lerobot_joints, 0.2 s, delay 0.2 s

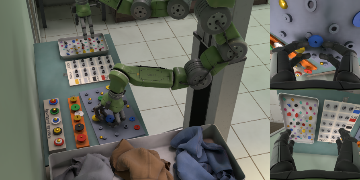R joints 35 -28 95 47 116 153 -9, 395 -418 164, 0 0 -100, 0 100 0, 126, tips 18 -74 147, 18 74 147, -18 74 147, -18 -74 147. L joints -15 -33 64 71 32 -105 -6, 464 97 16, 25 -6 -97, -57 80 -19, 32, tips 18 25 130, 18 -23 130, -18 -19 129, -18 19 129. Torso joints 716. Base. Camera 803 1208 1174, -30 -70 -65, -92 38 0
{"right_j1.pos": 35.1, "right_j2.pos": -27.8, "right_j3.pos": 95.2, "right_j4.pos": 47.1, "right_j5.pos": 116.0, "right_j6.pos": 152.6, "right_j7.pos": -9.1, "right_grip.pos": 100, "right_thumb_x.pos": 18.4, "right_thumb_y.pos": -73.9, "right_thumb_z.pos": 146.7, "right_index_x.pos": 18.4, "right_index_y.pos": 73.7, "right_index_z.pos": 146.7, "right_middle_x.pos": -18.4, "right_middle_y.pos": 73.7, "right_middle_z.pos": 146.7, "right_ring_x.pos": -18.4, "right_ring_y.pos": -73.7, "right_ring_z.pos": 146.7, "left_j1.pos": -15.0, "left_j2.pos": -32.9, "left_j3.pos": 63.7, "left_j4.pos": 70.6, "left_j5.pos": 32.4, "left_j6.pos": -104.7, "left_j7.pos": -5.9, "left_grip.pos": 26, "left_thumb_x.pos": 18.4, "left_thumb_y.pos": 25.4, "left_thumb_z.pos": 130.2, "left_index_x.pos": 18.4, "left_index_y.pos": -22.9, "left_index_z.pos": 130.1, "left_middle_x.pos": -18.4, "left_middle_y.pos": -19.2, "left_middle_z.pos": 128.8, "left_ring_x.pos": -18.4, "left_ring_y.pos": 19.1, "left_ring_z.pos": 128.6, "t1.pos": 716.1, "forward.pos": 0.0, "left.pos": 0.0, "turn_left.pos": 0.0}

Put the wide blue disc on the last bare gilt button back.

{"right_j1.pos": 35.1, "right_j2.pos": -27.7, "right_j3.pos": 95.1, "right_j4.pos": 47.0, "right_j5.pos": 116.1, "right_j6.pos": 152.5, "right_j7.pos": -9.0, "right_grip.pos": 100, "right_thumb_x.pos": 18.4, "right_thumb_y.pos": -73.8, "right_thumb_z.pos": 146.7, "right_index_x.pos": 18.4, "right_index_y.pos": 73.6, "right_index_z.pos": 146.7, "right_middle_x.pos": -18.4, "right_middle_y.pos": 73.6, "right_middle_z.pos": 146.7, "right_ring_x.pos": -18.4, "right_ring_y.pos": -73.6, "right_ring_z.pos": 146.7, "left_j1.pos": -18.3, "left_j2.pos": -30.8, "left_j3.pos": 66.8, "left_j4.pos": 68.5, "left_j5.pos": 31.9, "left_j6.pos": -109.7, "left_j7.pos": -0.5, "left_grip.pos": 13, "left_thumb_x.pos": 18.4, "left_thumb_y.pos": 19.2, "left_thumb_z.pos": 128.3, "left_index_x.pos": 18.4, "left_index_y.pos": -16.8, "left_index_z.pos": 128.8, "left_middle_x.pos": -18.4, "left_middle_y.pos": -14.7, "left_middle_z.pos": 127.7, "left_ring_x.pos": -18.4, "left_ring_y.pos": 14.4, "left_ring_z.pos": 128.0, "t1.pos": 716.1, "forward.pos": 0.1, "left.pos": 0.0, "turn_left.pos": 0.0}
